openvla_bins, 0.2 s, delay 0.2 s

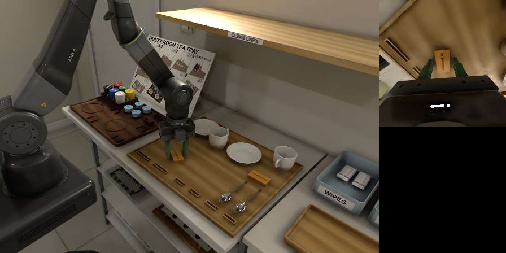R -46 91 941, -4 85 52, 95 -14 30, 49. Base. Camera 1459, 4 -85 -52

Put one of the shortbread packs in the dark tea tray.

128 128 128 128 128 128 70 128 128 128
